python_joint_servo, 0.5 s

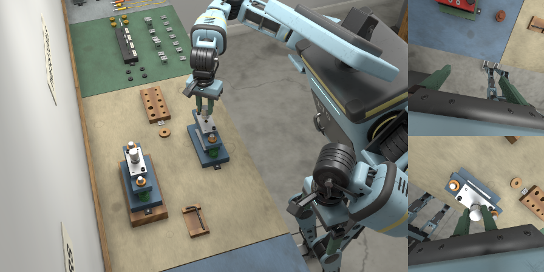R joints 134 45 -107 110 -75 84 -169, 458 -211 1058, 1 0 -100, 77 -64 0, 27. L joints 146 72 -92 109 112 -115 42, 376 398 1204, 0 0 -100, 0 -100 0, 110. Torso joints 457. Base. Camera 747 845 2060, -18 -67 -72, -95 29 -4
right.servo_j([2.337, 0.785, -1.875, 1.913, -1.305, 1.465, -2.947])
right.gripper.move(0.027)
left.servo_j([2.542, 1.254, -1.612, 1.899, 1.956, -2.015, 0.730])
left.gripper.move(0.110)
torso.move(0.457)
base.move(0.000, 0.000, 0.000)

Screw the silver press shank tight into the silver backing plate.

right.servo_j([2.309, 0.780, -1.885, 1.917, -1.327, 1.450, -2.939])
right.gripper.move(0.000)
